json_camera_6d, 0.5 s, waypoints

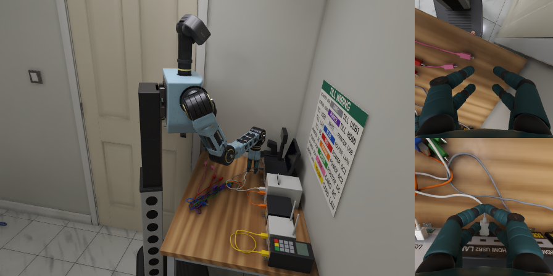R 248 180 1432, -7 91 40, 12 -39 91, 0, tips 19 -3 130, 19 6 131, -19 14 131, -19 -12 131. L 5 54 1580, -6 91 41, -22 -41 88, 31, tips 18 23 131, 19 -24 131, -19 -23 131, -19 23 131. Base. Camera 798, 6 -91 -41
{"right": {"position": [0.248, 0.180, 1.432], "rotation": [-0.991, -0.111, 0.082, 0.119, -0.391, 0.913], "gripper": 0.000, "thumb": [0.019, -0.003, 0.130], "index": [0.019, 0.006, 0.131], "middle": [-0.019, 0.014, 0.131], "ring": [-0.019, -0.012, 0.131]}, "left": {"position": [0.005, 0.054, 1.580], "rotation": [-0.974, 0.041, -0.224, -0.220, -0.415, 0.883], "gripper": 0.031, "thumb": [0.018, 0.023, 0.131], "index": [0.019, -0.024, 0.131], "middle": [-0.019, -0.023, 0.131], "ring": [-0.019, 0.023, 0.131]}, "base": [0.000, 0.000, 0.000]}

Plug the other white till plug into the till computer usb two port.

{"right": {"position": [0.257, 0.189, 1.438], "rotation": [-0.983, -0.125, 0.132, 0.171, -0.398, 0.901], "gripper": 0.000, "thumb": [0.019, 0.025, 0.110], "index": [0.019, -0.034, 0.097], "middle": [-0.019, -0.027, 0.101], "ring": [-0.019, 0.028, 0.100]}, "left": {"position": [0.006, 0.054, 1.579], "rotation": [-0.974, 0.040, -0.224, -0.220, -0.415, 0.883], "gripper": 0.030, "thumb": [0.018, 0.023, 0.131], "index": [0.019, -0.024, 0.131], "middle": [-0.019, -0.023, 0.132], "ring": [-0.019, 0.024, 0.131]}, "base": [0.000, 0.000, 0.000]}
